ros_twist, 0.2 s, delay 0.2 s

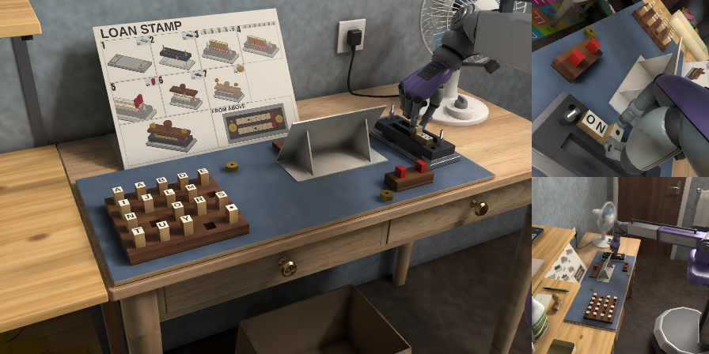R 715 -103 74, 9 -1 -100, -14 99 -2, 0, tips 16 35 122, 16 62 122, 7 33 70, -8 29 64, -17 31 56. Base. Camera -160 612 566, 80 -33 -50, -38 -93 1

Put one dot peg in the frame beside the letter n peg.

twist: {linear: {x: 0.001, y: 0.002, z: -0.021}, angular: {x: 0.00, y: 0.00, z: 0.00}}
gripper: {position: 0.000}
thumb: {thumb_x: 0.000, thumb_y: 0.000, thumb_z: 0.000}
index: {index_x: 0.000, index_y: 0.000, index_z: 0.000}
middle: {middle_x: 0.000, middle_y: 0.000, middle_z: 0.000}
ring: {ring_x: 0.000, ring_y: 0.000, ring_z: 0.000}
little: {little_x: 0.000, little_y: 0.000, little_z: 0.000}
cmd_vel: {linear: {x: 0.000, y: 0.000}, angular: {z: 0.00}}
